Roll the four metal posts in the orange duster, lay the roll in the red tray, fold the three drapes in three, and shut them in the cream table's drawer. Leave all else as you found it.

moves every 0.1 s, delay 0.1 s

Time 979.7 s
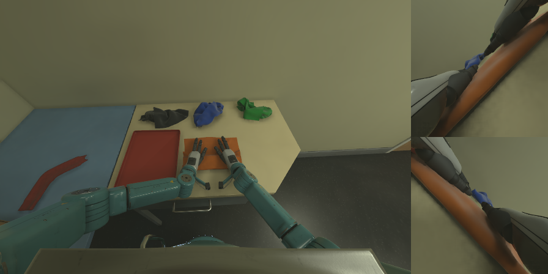C552 R523667346490590543481456588028t555604575i526641600m504653602e568613245 L488668344504590543492543410030t556396574i527356597m504347602e427601271 E500552

hold
L500501500
R500501499t501500500 L500502500
R500503499 L500503500
R500503500 L500503500
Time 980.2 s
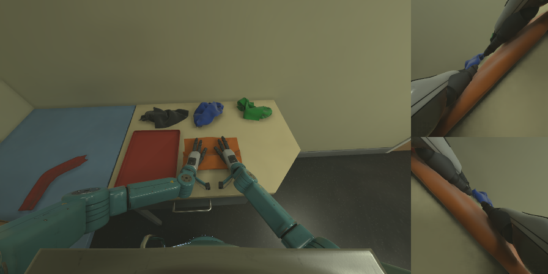C552 R523667346490590543481456588028t557604574i526641600m504653602e567613245 L488668344504590543492543410030t555396574i527356597m504347602e427601271 E500552

R500503500t497501500
R500503500
R500503500
R500503500t501500500 L499503499t499500501
Lt501500501
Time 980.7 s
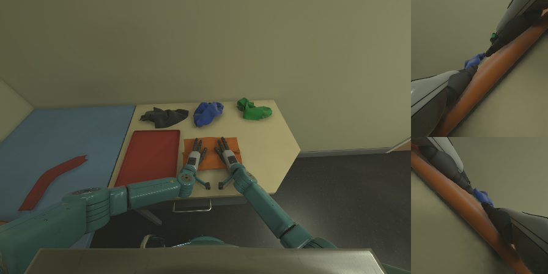C552 R523668346490590543481456588027t554605574i526641600m504653602e567613245 L488669344504590542492543410029t555396574i527356597m504347602e427601271 E500552

Rt502499501
Rt502499501 Lt500500501
Lt500500501
Rt500499501
Rt501499501 Lt501501501
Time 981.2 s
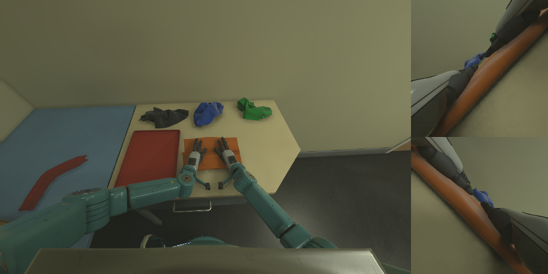C552 R523668346490590542481456588028t556604574i526641600m504653602e567613245 L488669344504590543492543410029t555396574i527356597m504347602e427601271 E500552

Rt501499501 Lt500501501
R501504498 L500502499
R501503497 L500502497
R501502494t500499500 L500502495
R501502493t499500500 L500502493t500500501
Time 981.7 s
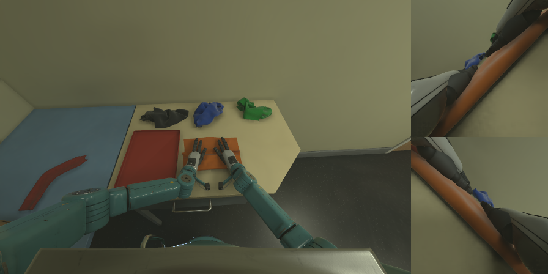C552 R523668346490590542481456588029t556604575i526641600m504653602e567613244 L488669343504590543492543410029t554396574i527356597m504347602e427601271 E500552

R500502492 L500502492t501500500
R500502492 L499502492501501501500
R501503491 L498504491t501500500
R501502492t501500501 L499502492
R501502492 L500502491t501501501
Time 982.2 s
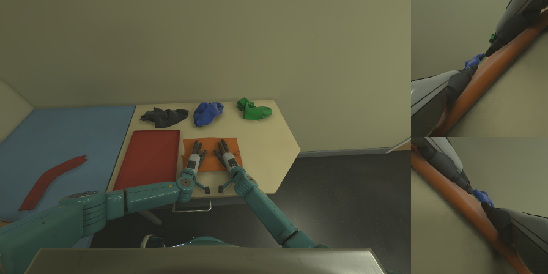C552 R523668341490590542481456588028t555604574i526641600m504653602e568613240 L488669339504590543491543410029t555396574i527356597m504347602e425602269 E500552

R501502492501500499500 L500502492t502501501
R502502491 L500502492
R501502491 L499502491
R501502492 L499502491t499500501
R501502492 L499503492t497499501
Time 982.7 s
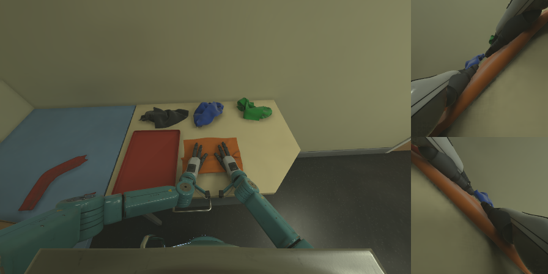C552 R523668337490590543481456588028t556604574i526641600m504653602e567614236 L488668335504590543491543410030t557397574i527356597m504347602e424603266 E500552

R501502492 L499502492
R501502492 L499502492
R501502492 L499502492501500500500t501501501
R501502492 L500502492t502501501
R501502491 L500502491
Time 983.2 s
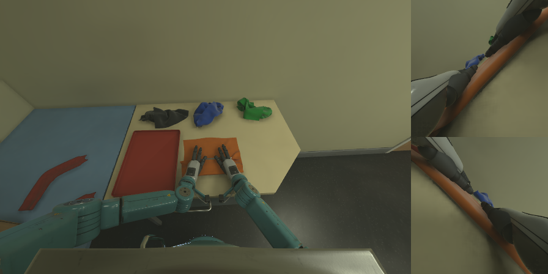C552 R523668333490590543481456588028t555604574i526641600m504653602e568614232 L489669331504590544491544411029t555396575i527356597m504347602e423604264 E500552

R501502491 L499502492500500501500t502501500
R501502492 L499502492t502501500
R501502492t501499501 L500502492
R501502492 L500502492t501501500
R501502493 L500502493
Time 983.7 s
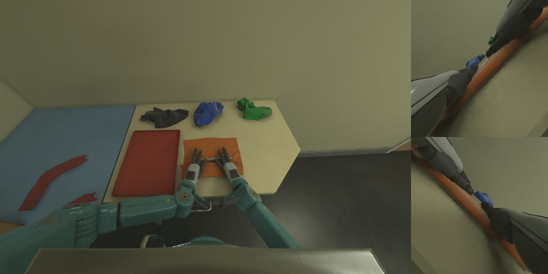C552 R523668329490590543481456588028t555604575i526641600m504653602e568614228 L488668327504590544492544411030t556396574i527356597m504347602e422604262 E500552

R500502495 L500502494
R500502497 Lt501501501
Rt502499500
hold
hold
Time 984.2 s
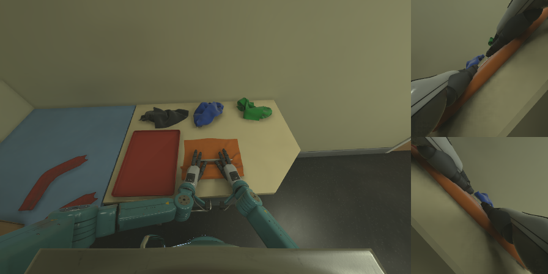C552 R523668328490590543481456588028t555604575i526641600m504653602e568614227 L488668326504590544491544411030t556397574i527356597m504347602e421605262 E500552

hold
R501500499 L499501499t500500501
R501498499 L499499499
R501494500 L499495499
R501489500500500499500t499500500 L500490499
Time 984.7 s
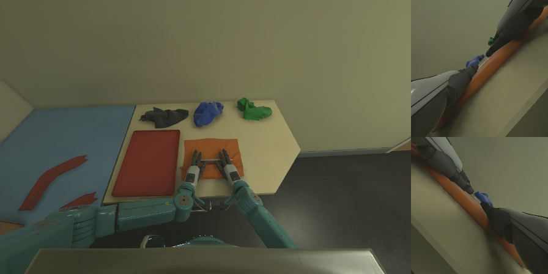C552 R524667327491590543481456588029t557603575i526641600m504653602e569613226 L488668325504590544491544411030t556397575i527356597m504347602e421604261 E500552

R502486500499499499500t499501500 L500487499499500500500t499499500
R502484500 L499485500498500500500t500500499
R502483501498500500500 L498484501498500500500t501500499
R503483502497499499500 L498483502498501501500t497499500
R506482504496498499500 L495483505496502501500t495498500e488490510
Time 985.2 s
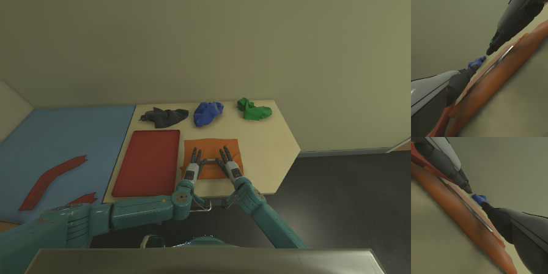C552 R525659328491591540479459589028t556604574i526641600m504653602e577612229 L487660325504591541490541409030t556396574i527356597m504347602e417603263 E500552

R508482507494497499500 L493482508494504501500t499500500
R510481511493495498500 L490481512493505501500
R511480514492494498500 L489480514491506501500
R512480514491494497500 L489479515490507502500
R513480515490494497500 L488478515491507502500
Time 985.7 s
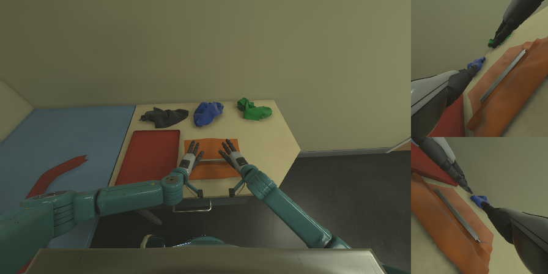C552 R529650332492595529471470591028t556604574i526641600m504653602e590607244 L483651330505596529482530406030t555396574i527356597m504347602e408593270 E500552

R513480515490494497500 L488479515491507502500
R513480514491494497500 L488480515491507502500e487472520
R511482512492495497500 L489481514491506502500e490473518
R510485511493496498500 L491484512493505502500
R507489508495497499500 L493489508495504502500
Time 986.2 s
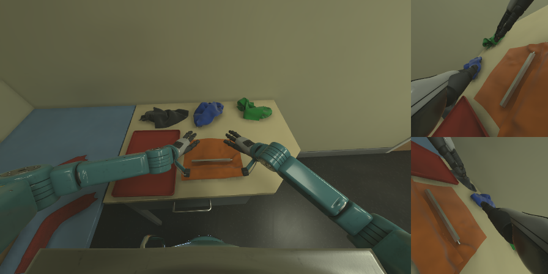C552 R536640339496599513460487591028t556604574i526641600m504653602e598598259 L477640337504599513470514406030t555396574i527356597m504347602e401581279 E500552

R505493505497498499500 L496494505497502501500
L498497502
L499499501499500500500
hold
L501500500
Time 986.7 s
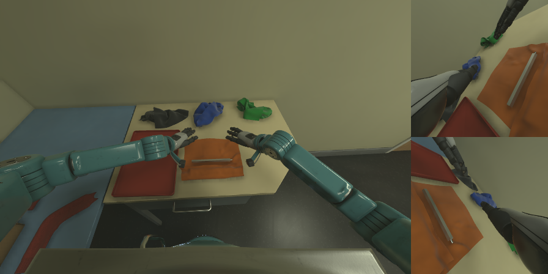C552 R538638341497600509458491590028t556604574i526641600m504653602e599597261 L475638339502600509467509406030t555396574i527356597m504347602e400578280 E500552

hold
Lt511507505i499505506m500502503
Lt523532520i497516515m500513511
Lt515563539i496524521m500524518
Lt482587546i495531521m500538519
